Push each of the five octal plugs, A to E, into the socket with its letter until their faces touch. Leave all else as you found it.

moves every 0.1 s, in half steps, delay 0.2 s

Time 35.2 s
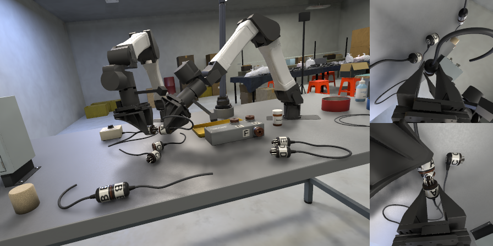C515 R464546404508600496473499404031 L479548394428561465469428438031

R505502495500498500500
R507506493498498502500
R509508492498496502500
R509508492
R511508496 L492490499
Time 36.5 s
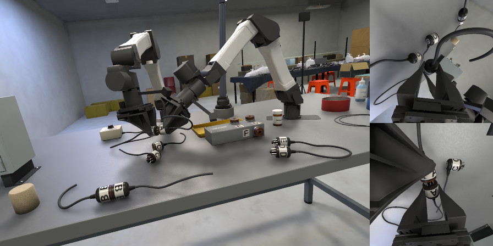C515 R467546402508600496475498403031 L479548394428561465469428438031

R516490497 L479482508
R517490493 L477480508498506511500
R519492491499496494500 L475478511
R526492489500496490500 L474478513500508512500
R533494490500494488500 L471478517500510512500
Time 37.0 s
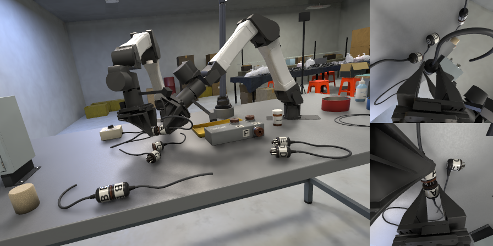C515 R467547402508600496475498403031 L479548394429561465468428438031

R537490491492496489500 L465476522501512514500
R539488491484496489500 L462472525501514516500
R545486488485494486500 L457470530501516516500
R547486488493492483500 L453468531501516518500
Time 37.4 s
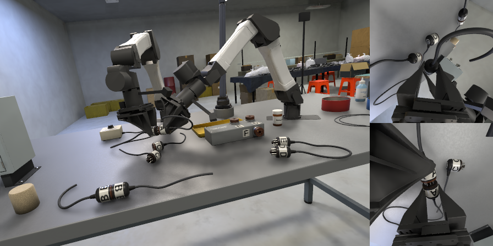C515 R467546402508600497476499403031 L479548394428561465469428438031

R545488488497492484500 L456468528
R541488489497494484500 L460470526501514516500
R539490489
hold
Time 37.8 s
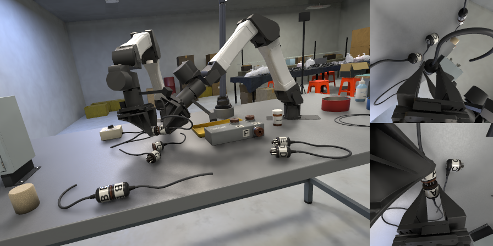C515 R467547402508600495475497403031 L479548394428561466468428438031

hold
R569476479489490474500 L436466550504522522500
R599464472483488464500 L413462572507530527500
R616452467480486455500 L399454591510538533500
R636442463476484445500 L386446612511544539500
R656434462473480442500 L375434632511552541500
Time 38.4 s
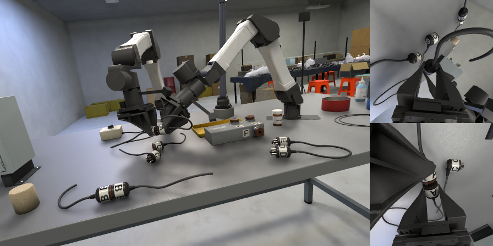C515 R468546402509599495474497403031 L478548394428560466469428438031

R675426458473476438500 L361422651510560543500
R695416455468468433500 L349408667511570549500
R715404451462458426500 L339394688514582556500
R733392452458452416500 L332382707516594566500
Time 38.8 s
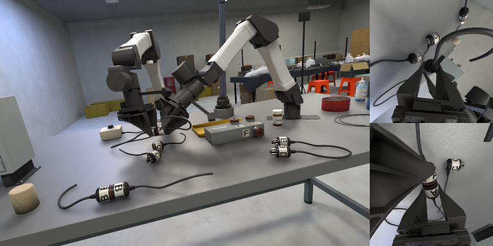C515 R468546402510599496473498404031 L477548395429562467467429438031

R747380451454450405500 L327372726519602574500
R752372453453456397500 L325368735522602579500
R754364454454462392500 L323366737523598581500
R758364456457466394500 L318370740522596577500
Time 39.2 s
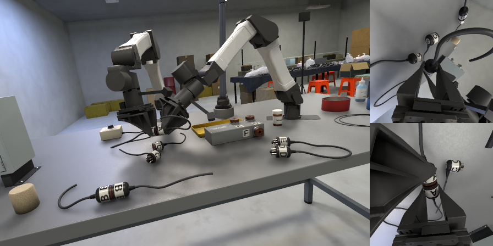C515 R469546401511599495477497403031 L477548396427561468467428439031

R759362458460468402500 L314370743519594572500
R761364459461462405500 L310366743519600570500
R765366458461458405500 L306362744519608570500
R764360457456452400500 L307354748520614576500
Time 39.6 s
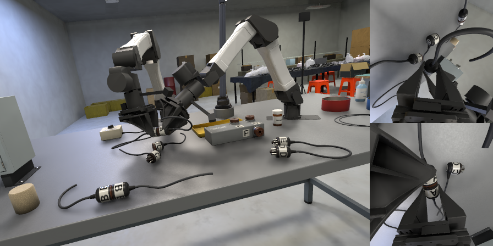C515 R470547401511599494476497403031 L478549396429561466468428438031

R766358456453448395500 L311350751521620582500
R765356458452448391500 L312352755523620585500
R763352459450450389500 L315354757526616587500
R763352461452452389500 L313360761525610585500
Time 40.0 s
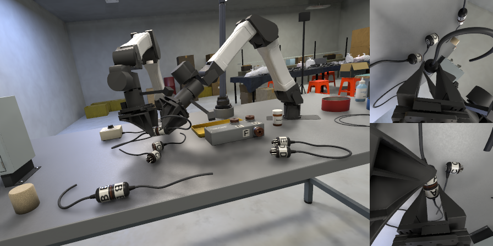C515 R470546401512599494476497403031 L477548396427561468467428439031

R763352461454456388500 L312364763525608581500
R765350460456458392500 L307360762522606577500
R767350458457458396500 L305358759522606575500
R767352458 L306354756522608575500
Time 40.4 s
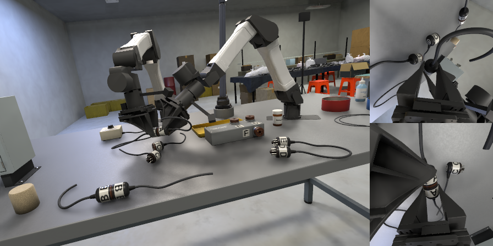C515 R470547401512599494476497403031 L477549396427560467469428438031

R768352456455454394500 L308350754522612579500
hold
R763356457 L311354751522610579500
R744370458458458404500 L320366730521602573500
R722386458462462413500 L332380705518592568500
R700400458466468423500 L343392681517582562500
R676414460470472432500 L357404656516572554500
R652426463473476442500 L375416632513562549500
R628438467477480451500 L392428609511552541500
R605452471480484459500 L410440585508542535500
R581462475486488468500 L428452564507532529500
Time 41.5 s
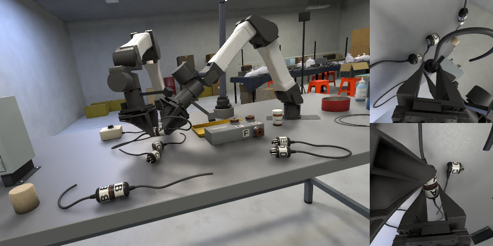C515 R469547401510599495476497403031 L478548395429561465468428439031

R556472484490492477500 L449462544504522522500
R533484492494494487500 L470472524502514514500
R508494499499498496500 L490482502499504506500
R487504504503500504500 L510490486498496500500
R483504507503502506500 L513490483498494500500
R487504506503502504500 L508490488498498500500
R504500501500498498500 L496486503499504504500
R515496495499496494500 L486482513501508508500
